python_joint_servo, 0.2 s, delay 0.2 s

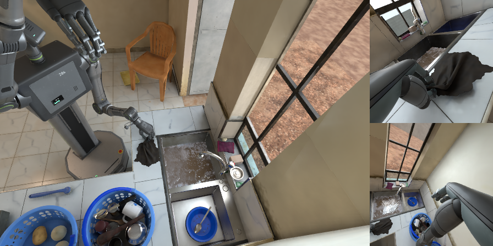R joints 145 15 10 16 -115 19, 592 -21 1755, 0 0 -100, 100 0 0, 114, tips 18 -13 147, 25 124 148, 5 125 149, -15 125 145, -33 123 122. L joints 1 -9 117 -12 -76 16, 551 203 820, 10 -14 -98, -95 -30 -6, 0, tips 20 -50 143, 25 -66 148, 5 -64 146, -15 -74 147, -33 -67 130. Torso joints 807. Camera 1111 -315 2103, -26 52 -81, 83 55 8
right.servo_j([2.525, 0.266, 0.173, 0.273, -2.006, 0.335])
right.gripper.move(0.114)
right.move_thumb(0.018, -0.013, 0.147)
right.move_index(0.025, 0.124, 0.148)
right.move_middle(0.005, 0.125, 0.149)
right.move_ring(-0.015, 0.125, 0.145)
right.move_little(-0.033, 0.123, 0.122)
left.servo_j([0.015, -0.163, 2.043, -0.201, -1.326, 0.273])
left.gripper.move(0.000)
left.move_thumb(0.020, -0.050, 0.143)
left.move_index(0.025, -0.066, 0.148)
left.move_middle(0.005, -0.064, 0.146)
left.move_ring(-0.015, -0.074, 0.147)
left.move_little(-0.033, -0.067, 0.130)
torso.move(0.807)

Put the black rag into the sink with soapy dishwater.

right.servo_j([2.526, 0.265, 0.171, 0.273, -2.005, 0.335])
left.servo_j([0.009, -0.160, 2.035, -0.196, -1.330, 0.289])
left.move_thumb(0.022, -0.073, 0.134)
left.move_index(0.023, -0.044, 0.141)
left.move_middle(0.006, -0.055, 0.145)
left.move_ring(-0.015, -0.060, 0.144)
left.move_little(-0.033, -0.061, 0.130)
